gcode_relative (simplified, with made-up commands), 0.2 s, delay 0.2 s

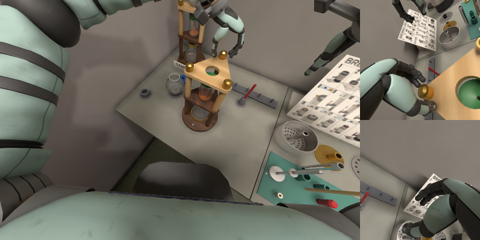R 411 -313 1111, 0 0 -100, 65 -76 0, 45, tips 12 11 104, 20 68 105, 6 68 105. L 492 -104 1079, 0 0 -100, -13 99 0, 37, tips 13 -14 104, 20 -64 105, 5 -64 105. Base. Head 4 55. Camera 142 3 1322, 43 4 -90, 7 -100 -1

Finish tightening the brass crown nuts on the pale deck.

T1 G91 G1 X-0.3 Y-0.4 Z0.0 A0.0 B0.0 C0.0 S45.3
T2 G91 G1 X0.4 Y-0.7 Z1.0 A-0.3 B-0.1 C14.3 S37.3
